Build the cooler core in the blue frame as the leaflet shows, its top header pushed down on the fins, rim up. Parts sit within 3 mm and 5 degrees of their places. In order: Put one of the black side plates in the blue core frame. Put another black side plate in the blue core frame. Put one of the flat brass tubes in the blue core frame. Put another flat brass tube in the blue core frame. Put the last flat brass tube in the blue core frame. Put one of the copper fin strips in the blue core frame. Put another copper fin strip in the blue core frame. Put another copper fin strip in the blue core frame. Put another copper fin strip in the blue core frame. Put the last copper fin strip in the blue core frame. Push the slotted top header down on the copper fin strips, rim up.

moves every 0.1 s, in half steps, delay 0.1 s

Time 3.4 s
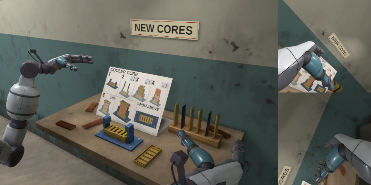C522 R544580363508497600598521492119t521486652i530630654m506630655e470660244 L430569515595508470469508405119t521513652i530370654m506370654e334672474

hold
R500496500 L500496500e492494503
R500484500e500478492 L499484499e476478504
R499468499e499460487 L499468499e465460507
R497454497e500448486 L496454499e463446505
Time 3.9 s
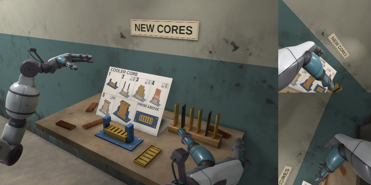C522 R544577363508497600598521492119t521486652i530630654m506630655e470656243 L430566515595508470469508405119t521513652i530370654m506370654e330668475

R499446499e503442489 L497446500e467438510
R500440500501500499500e509436489 L500440500500500500500e469432514
R500446500e506442492 L501446501e476440510
R500454500e503450494 L500452500e482448504
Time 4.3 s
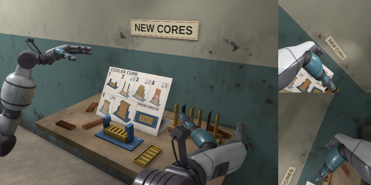C522 R544565363508496600598520493119t521486652i530630654m506630655e471644241 L430554515595508470469508405119t521513652i530370654m506370654e324655477

R500458500e503454497 L500458500e486452500
R500456500e503454497 L500458500e484452501
R500458500e503454497 L500458500e486454500
R500458500e500454497 L500458500e486454500
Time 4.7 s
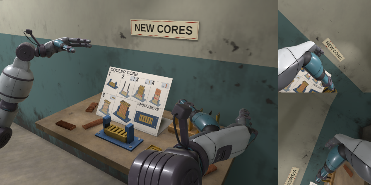C522 R544556363508496600598520493119t521486652i530630654m506630655e472635240 L430545515595508470469508405119t521513652i530370654m506370654e321645478

R500456500e501452496 L500456500e486450500
R500456500e501450496 L500456500e484448501
R501458501e501450496 L500456500e482448501
R501464501499500501500e496454496 L501464501e480452497
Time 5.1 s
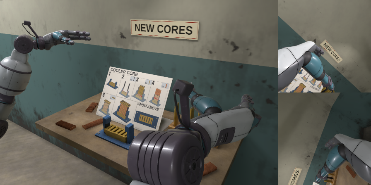C522 R544547363508496600598520493119t521486652i530630654m506630655e472625239 L430536514595508470469508405119t521513652i530370654m506370654e318634478

R501476501e492464497 L501478501e479462490
R500492500e492480494 L501494501e482478493
R500502500 Le487492499
hold
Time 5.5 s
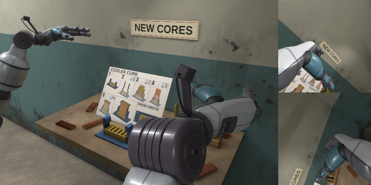C522 R544545363508497600598521492119t521486652i530630654m506630655e470620238 L430534515595508470469508405119t521513652i530370654m506370654e314629477

L500496500
hold
R500498500
B505496509
B514490525
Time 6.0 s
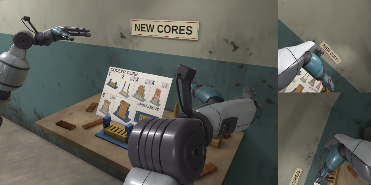C522 R544544364508497600598520493119t521486652i530630654m506630655e472620239 L429534515595508470470508405119t521513652i530370654m506370654e314629477

B525483544
B534478557
B539475565
B539475565
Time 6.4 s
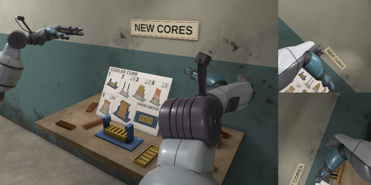C522 R553545393493497600598521507119t521486652i530630654m506630655e499620259 L418534526598508485484508402119t521513652i530370654m506370654e309629471

B534478557
B525484543
B514491525
hold
